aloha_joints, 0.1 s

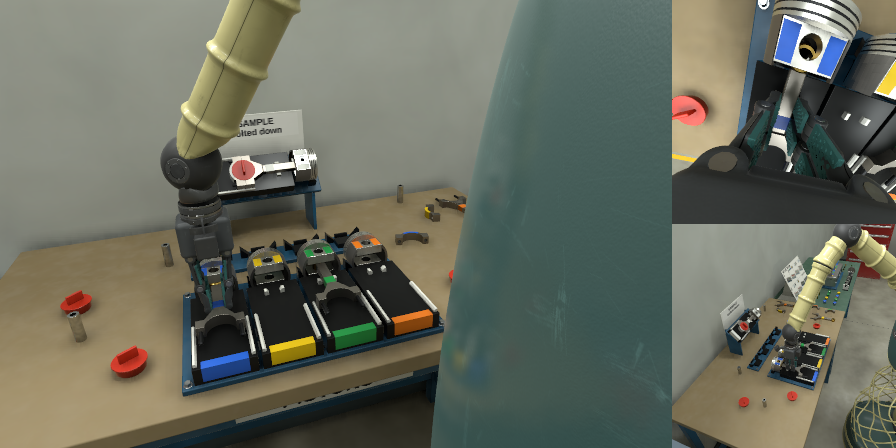R joints 130 -9 25 100 -26 -34 61, 698 66 68, -1 -1 -100, -27 -96 1, 19. Torso joints 680. Base. Camera 62 226 473, 77 -49 -41, -55 -83 -4
[2.270, -0.151, 0.443, 1.751, -0.446, -0.594, 1.059, 0.17, 0.680, 0.000, 0.000, 0.000]

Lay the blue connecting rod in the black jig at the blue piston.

[2.264, -0.145, 0.440, 1.735, -0.447, -0.607, 1.052, 0.09, 0.679, 0.000, 0.000, 0.000]
